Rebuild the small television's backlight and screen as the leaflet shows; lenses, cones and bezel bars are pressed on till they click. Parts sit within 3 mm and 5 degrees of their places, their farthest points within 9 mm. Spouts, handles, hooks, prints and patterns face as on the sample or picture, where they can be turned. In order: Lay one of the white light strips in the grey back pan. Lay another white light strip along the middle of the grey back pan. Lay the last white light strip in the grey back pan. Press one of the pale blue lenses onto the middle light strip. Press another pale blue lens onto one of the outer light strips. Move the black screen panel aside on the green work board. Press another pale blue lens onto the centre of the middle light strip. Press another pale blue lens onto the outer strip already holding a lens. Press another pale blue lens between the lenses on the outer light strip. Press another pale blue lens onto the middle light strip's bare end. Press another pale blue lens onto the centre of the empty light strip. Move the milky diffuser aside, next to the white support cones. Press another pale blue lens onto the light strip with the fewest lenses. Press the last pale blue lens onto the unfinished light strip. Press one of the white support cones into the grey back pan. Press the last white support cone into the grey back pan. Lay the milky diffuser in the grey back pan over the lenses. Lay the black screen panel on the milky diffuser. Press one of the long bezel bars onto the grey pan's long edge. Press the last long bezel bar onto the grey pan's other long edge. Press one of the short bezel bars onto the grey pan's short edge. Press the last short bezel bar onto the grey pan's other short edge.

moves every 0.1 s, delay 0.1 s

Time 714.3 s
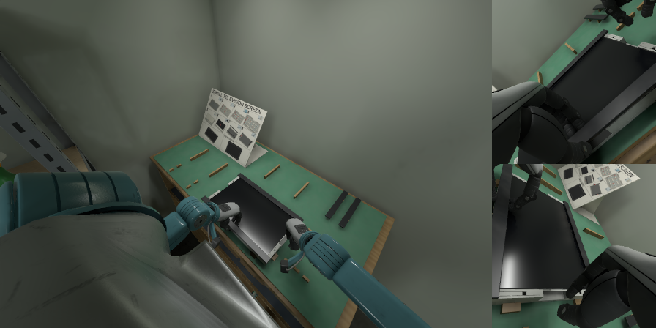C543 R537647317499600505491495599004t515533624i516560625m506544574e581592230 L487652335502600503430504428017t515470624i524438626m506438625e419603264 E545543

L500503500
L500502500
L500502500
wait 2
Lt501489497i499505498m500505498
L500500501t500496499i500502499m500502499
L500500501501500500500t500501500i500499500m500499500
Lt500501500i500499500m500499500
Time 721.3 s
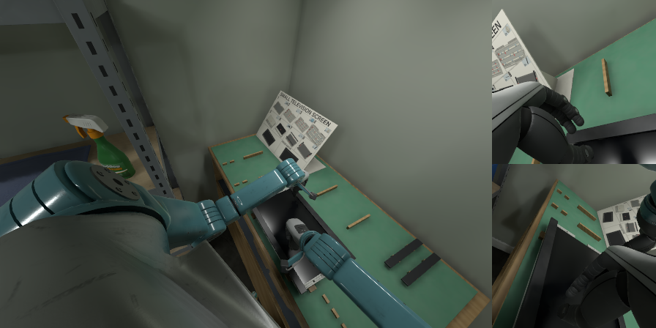C543 R537647317499600505491495599004t515533624i516560625m506544574e581592232 L552643366503600504443505418027t515475624i524432625m507432626e471605310 E545543

B502503521
B501501510
B501501512
B503502526
B506504543
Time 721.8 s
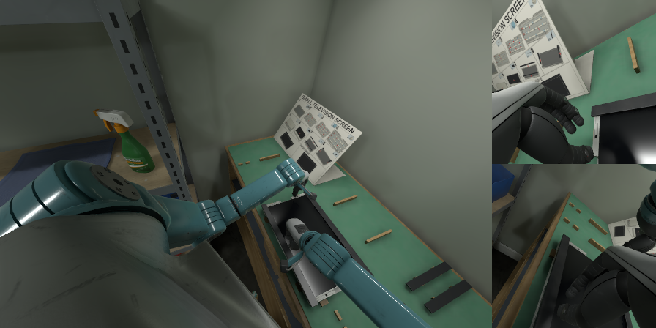C543 R536647317499600505491495599004t515533624i516560625m506544574e581592232 L552643366503600504443505418027t515475624i524432625m507432626e471605311 E545543

B508505555
B509506564
L500500500 B510507568
B510507567
B509506563
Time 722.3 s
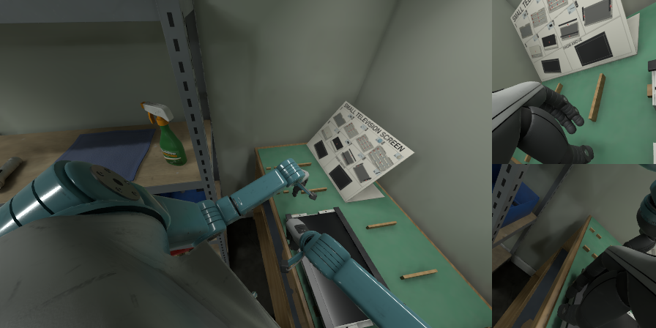C543 R537647317499600505491495599004t515533624i516560625m506544574e581592233 L552643366503600504443505418027t515475624i524432625m507432626e471605311 E545543

B507505555
B506504542
B504503527
B502501512
hold
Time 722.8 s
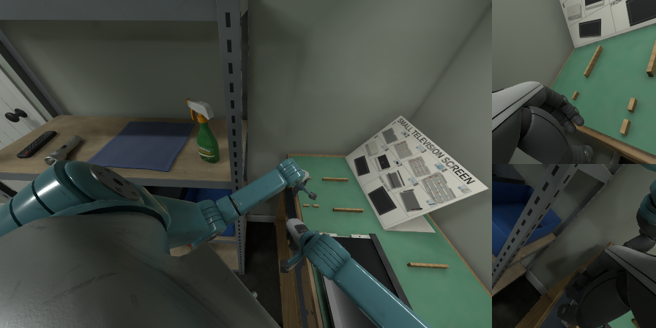C544 R537647317499600505491495599004t515533624i516560625m506544574e581592230 L552643366503600504443505418027t515475624i524432625m507432626e473605310 E545543

hold
hold
hold
E499500
E486500
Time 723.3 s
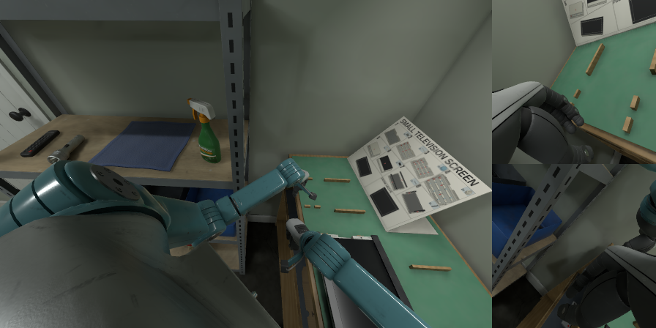C543 R537647317499600505491495599004t515533624i516560625m506544574e581592230 L552643366503600504443505418027t515475624i524432625m507432626e473605310 E545543

E460501
E426502
E395504
E372505
E361505
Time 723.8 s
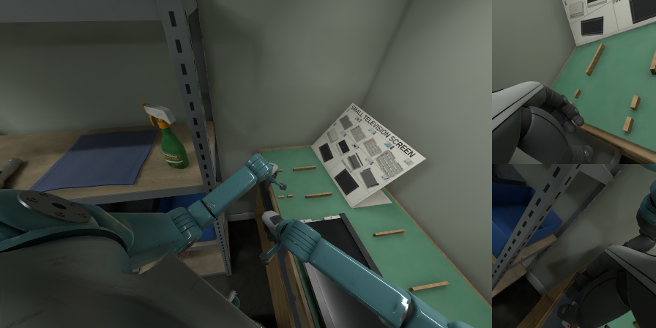C544 R500647325497600505452495588004t515533624i516560625m506544574e575592263 L494642376501600505480505402027t515475624i524432625m507432626e444605293 E521544

E362505
E376505
E402504
E437502
hold
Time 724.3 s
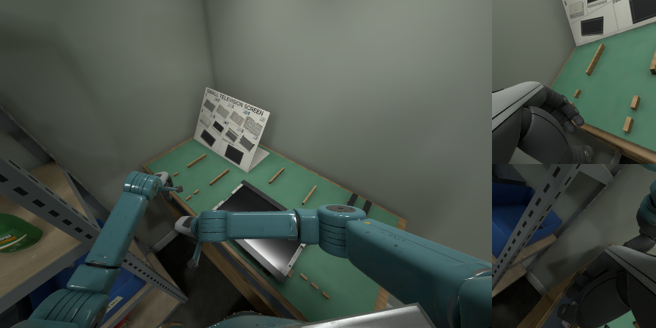C546 R446646307495600502410495543004t515533624i516560625m506544574e543592302 L411642346498600504541505409027t515475624i524432625m507432626e419605249 E485545

hold
hold
hold
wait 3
Rt500498501i500504501m500500502
Rt500486503i499517503m499500515
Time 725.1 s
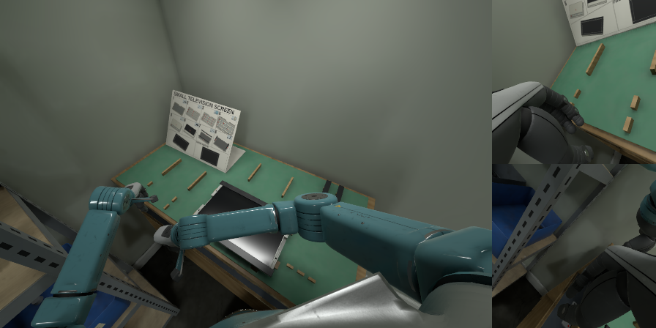C546 R443646305495600502408495539005t515533624i516561626m506544575e540592303 L407642342498600504545505411027t515475624i524432625m507432626e418605246 E483545

Rt500471502i501529502m498518537
Rt500461499i504535499m499547546
Rt500467496i508529496m499559534
Rm502542513
Ri505507498m502524502
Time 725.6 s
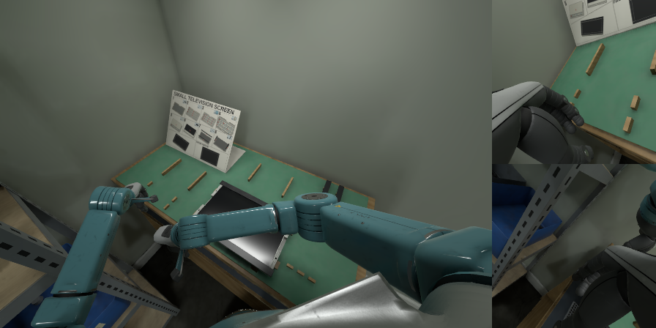C546 R443646305495600502408495539089t515492624i521601626m505592626e540592303 L407642342498600504545505411027t515475624i524432625m507432626e418605246 E483545

hold
hold
R511500505t500504501i500499500m500500499
R525500510500501500500t500512502i500493501m500493500
R539500516t500517501i500489500m500488499
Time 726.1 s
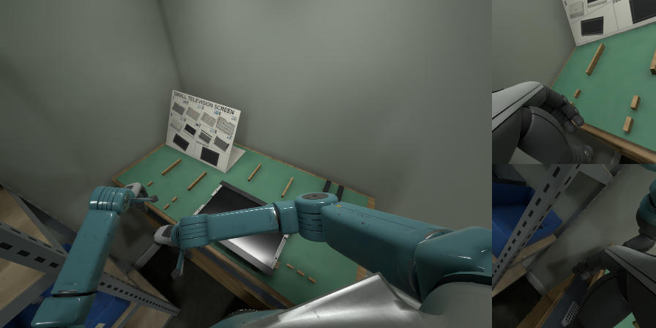C546 R448646307495600502408495539095t515492624i524599626m506604625e545592305 L407642342498600504545505411027t515475624i524432625m507432626e419605246 E483545

R549500521500501500500t500514501m500488500
R555500523500502499500t500511500i500496498m500488500e553490510
R556501524t500512500i500494499m500488500e553486508
R556501524500502500500t500513500i500489500m500488500e552484504
R556501523499502500500t500512500i500488500m500488500
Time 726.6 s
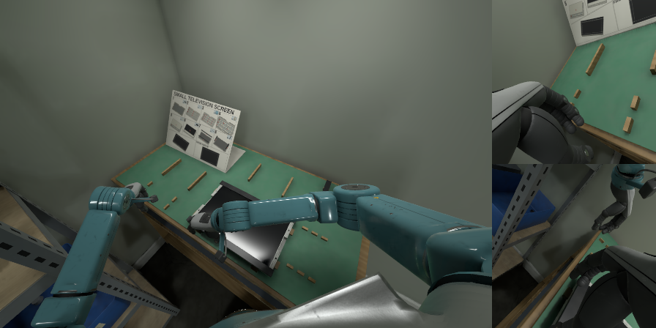C546 R473646318495600502409495542062t515511625i524589625m506587625e572587309 L407642342498600504545505411027t515475624i524432625m507432626e419605246 E483545

R556500523t500510500i500488500m500488500
R556500524500502499500t500509500i500488500m500488500
R556500524t500498500i500495500m500496500
R556500524500502499500t501503499i500498499m500498499
R556500524t500501500i500498500m500498500
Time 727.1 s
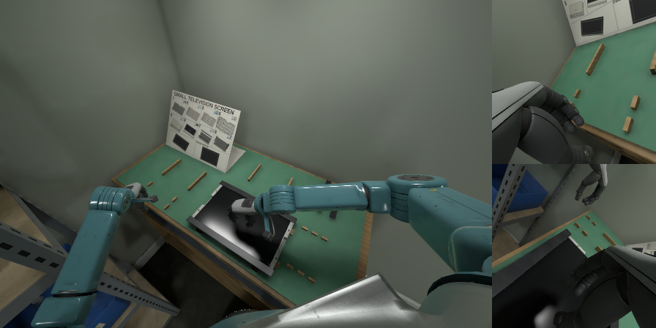C546 R503646330496600502411495545036t515522625i524573625m506572625e596575306 L407642342498600504545505411027t515475624i524432625m507432626e419605246 E483545

R556501524499502500500t500501500i500499500m500499500
R556501524499502500500t500505499i500496500m500497500
R556500524t500502500i500498500e523470494
R555500523500502499500t500502500i500499500m500499500e518471496
R554500523t500499500i500499500m500499500e515477494
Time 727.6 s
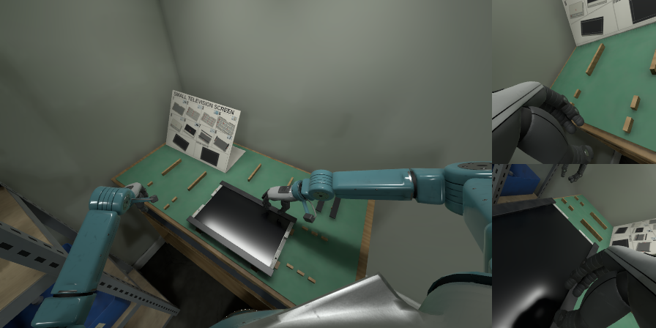C546 R532646343496600502412496547029t515526624i524570625m506569625e610560302 L407642342498600504545505411027t515475624i524432625m507432626e418605246 E483545

R553501523500502500500t500502500e514489488
R553501523500502500500t500500501
R555501522t500502500
R555501523500501500500t500499500i500499500
R554503523500501500500
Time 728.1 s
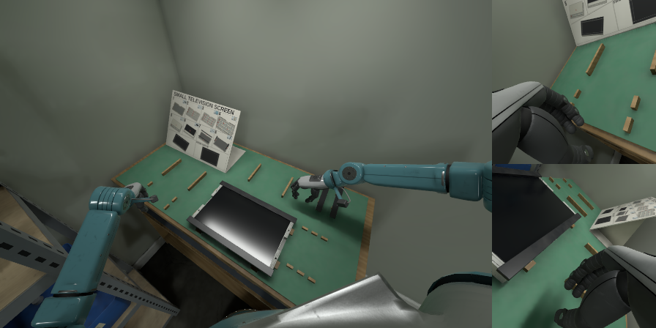C546 R561647355497600502414496550027t515527625i524569625m506568625e616558295 L406642342498600504545505411027t515475624i524432625m507432626e418605246 E483545

R552506522500501499500t500499500
R541508517500501499500
R529510512
R515507506
R505503502
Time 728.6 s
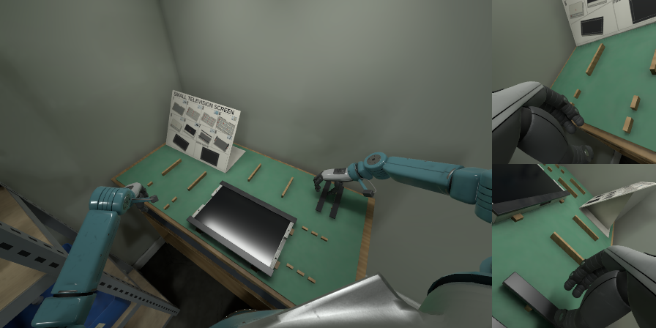C546 R583651364497600501415497552028t515526624i524568625m506568625e614564295 L407642342498600504545505411027t515475624i524432625m507432626e418605245 E483545

hold
R500500500500501500500
hold
hold
R501510500
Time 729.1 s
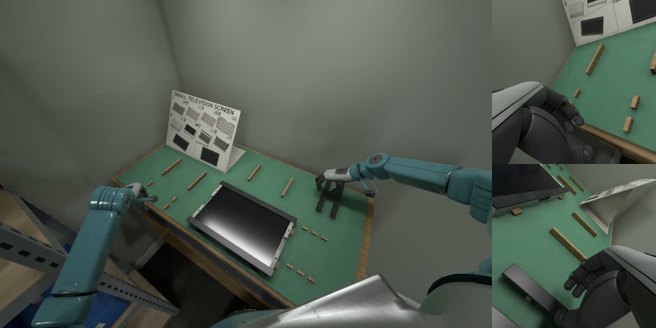C546 R583651364497600502415496553028t515526624i524568625m506568625e614564295 L407642342498600504545505411027t515475624i524432625m507432626e419605246 E483545

R502518500
R501518499
R500511500501500500500
R500505500
hold
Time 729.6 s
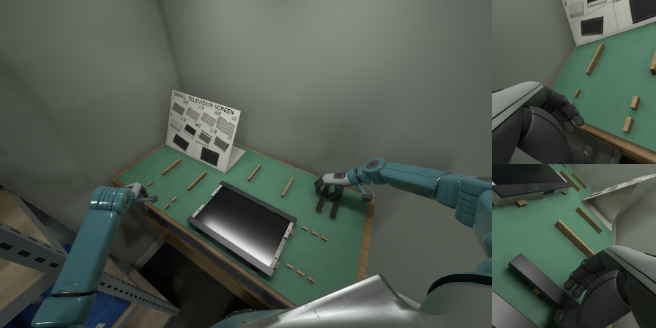C546 R584657364497600502415496552028t515526624i524568625m506568625e611569296 L407642342498600504545505411027t515475624i524432625m507432626e419605246 E483545

hold
hold
Rt500505500i500496500m500496500
hold
Rt500505500i500496500m500496500
Rt500504500i500496500m500496500
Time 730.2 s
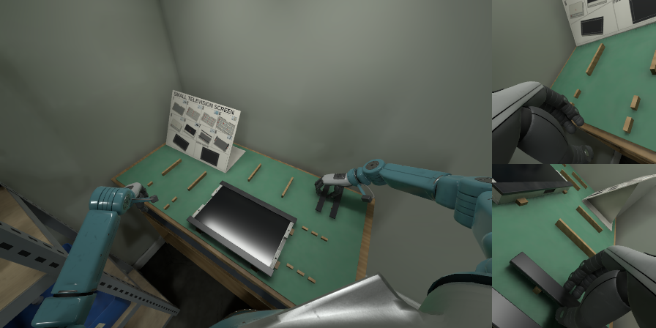C546 R584657364497600502415496552020t515530625i524565625m506565625e611569296 L407642342498600504545505411027t515475624i524432625m507432626e419605246 E483545

Rt500500499i500501500m500501500
Rt500505498i500498499m500499499
Rt501511496i499496498m500496498
Rt501514496i499493498m500493498
R500496500
R500488500e506488501
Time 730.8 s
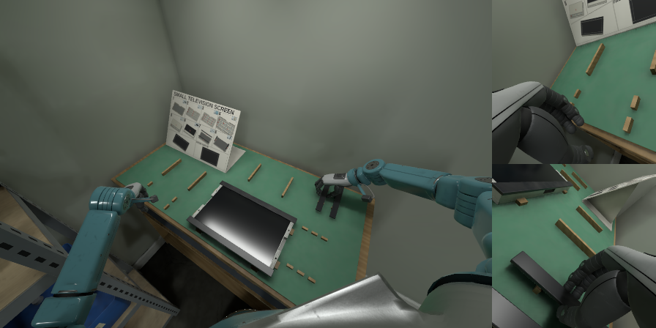C546 R584657364497600502415496552017t515532623i524564625m507564625e612568296 L407642342498600504545505411027t515475624i524432625m507432626e419605246 E483545

R493481500
R479478499
R463483497
R450491497
R442498496
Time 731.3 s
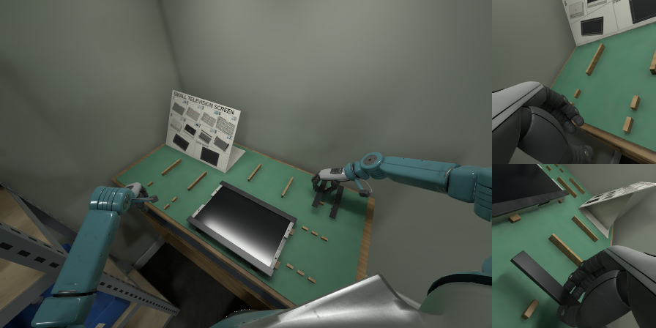C546 R573649363497600502415496552017t515531624i524564625m507564625e614561297 L407642342498600504545505411027t515475624i524432625m507432626e418605246 E483545

R439500496
R439500496e480496523
R440500496e476494526
R440499496e472495527
R440500496e470502523
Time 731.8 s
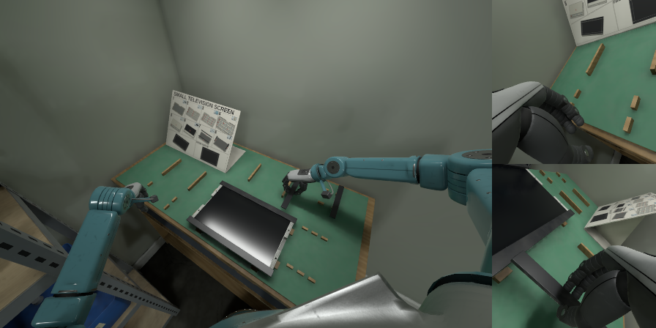C546 R541649361497600503415496552017t515531624i524564625m507564625e603560309 L407642342498600504545505411027t515475624i524432625m507432626e419605246 E483545

R440500496
R440500496
R441500496
R441500497
R441500497
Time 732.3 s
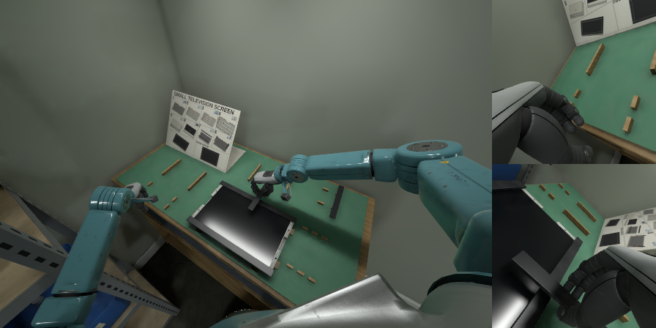C546 R509649359497600502415496552017t515531624i524564625m507564625e585567317 L407642342498600504545505411027t515475624i524432625m507432626e419605246 E483545

R441500496e455512510
R440500496
R440499497
R442500496
R445500496
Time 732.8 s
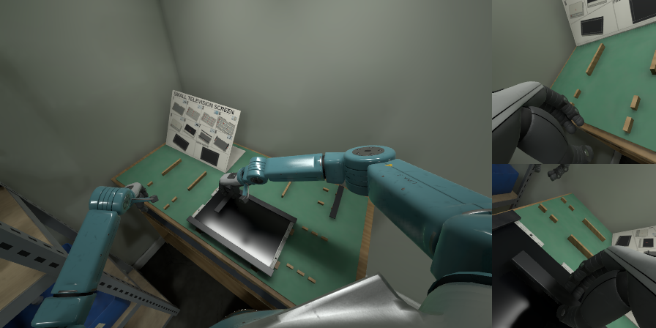C546 R478649357497600502415496552017t515531624i524564625m507564625e559573320 L407642342498600504545505411027t515475624i524432625m507432626e419605246 E483545

R455503497
R471507498
R486508499
R496505500
Rt501511497m499493497
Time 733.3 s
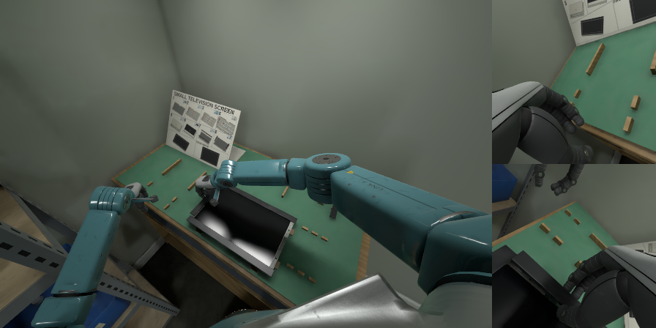C546 R461651356497600502415496552017t515531624i524564625m507564625e544575317 L407642342498600504545505411027t515475624i524432625m507432626e419605246 E483545

R500500500
hold
hold
R500500499501499499500
R501501499501498499500
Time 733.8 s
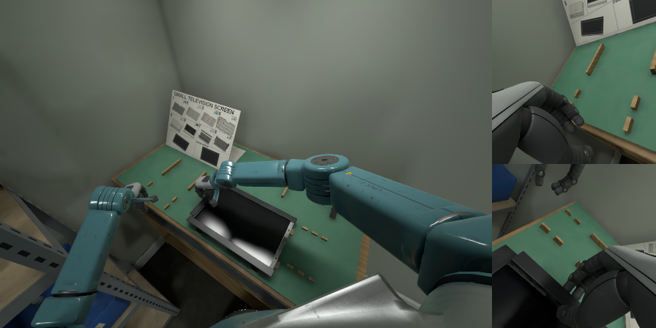C546 R461651356497600502415496552017t515531624i524564625m506563625e544575317 L407642342498600504545505411027t515475624i524432625m507432626e419605246 E483545

hold
R500501500
R500502500
R500503500
R500503500
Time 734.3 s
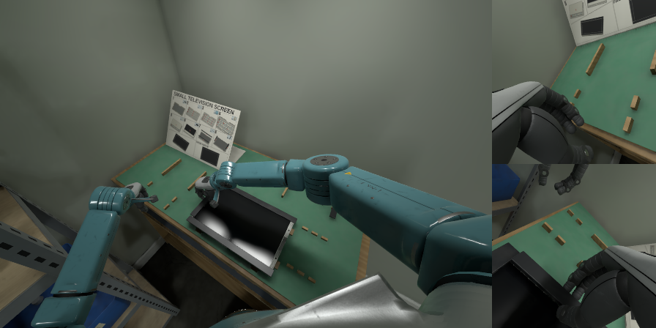C546 R461652356498600503414496551017t515531624i524564625m506563625e544576317 L407642342498600504545505411027t515475624i524432625m507432626e419605246 E483545

R500502500
hold
hold
Rt500506499i500497500m500497499
Rt499500500i500499500m500499500
R500500500t500499500i500501500m500501500
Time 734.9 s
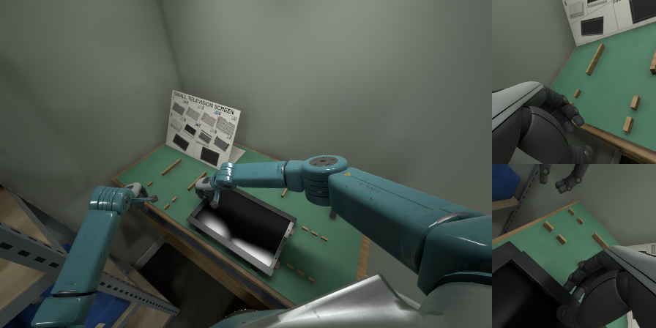C546 R461653356498600503414496551018t515530624i524564625m506564625e544576317 L407642342498600504545505411027t515475624i524432625m507432626e419605246 E483545

Rt500498500i500502500m500502500
R500499500t500498500i500502500m500502500
R500498500
R500495500
R501493500t500498500i500501500m500501500
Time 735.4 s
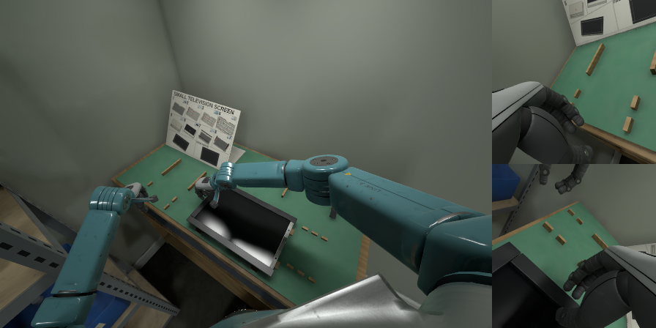C546 R461652355498600503414496551023t515528624i524566625m506566625e544575317 L407642342498600504545505411027t515475624i524432625m507432626e419605246 E483545

R504493498
R507495495i500501500m500501500e511495505
R509499494499500500500m500501500
R508501494
R506504497
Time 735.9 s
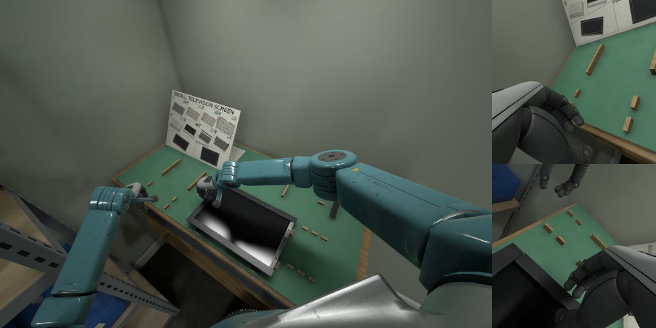C546 R465650353498600503414497551026t515527624i524567625m506567625e549574318 L407642342498600504545505411027t515475624i524432625m507432626e418605246 E483545

R502505499t500499500
hold
hold
R500501500i500501500
hold
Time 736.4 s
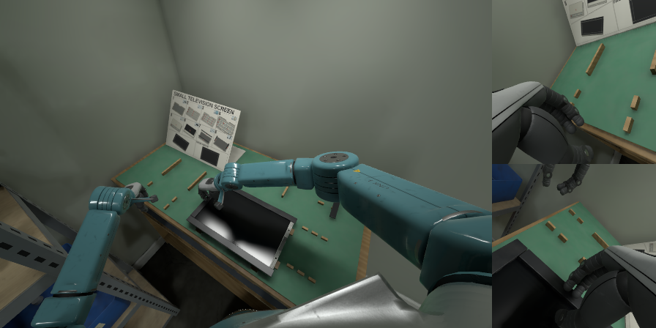C546 R465651353497600502414497551026t515526624i524567625m506567625e550575318 L407642342498600504545505411027t515475624i524432625m507432626e418605246 E483545

hold
R500503500
R500507500
R501510500m501501501
R501513499i500502501
R502513499i500503501
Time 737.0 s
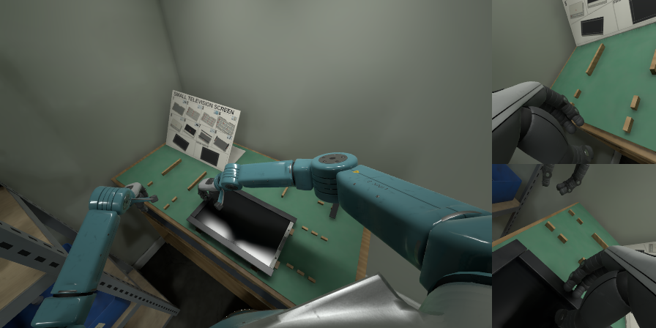C546 R464652354496600503414495551024t515526624i524565624m506565624e549575318 L406642342498600504545505411027t515475624i524432625m507432626e418605246 E483545

R503511499i500505502m501504502
R503506499499500498500
R503501499i501506502m500505502
R502500499i501506502m500505502
hold
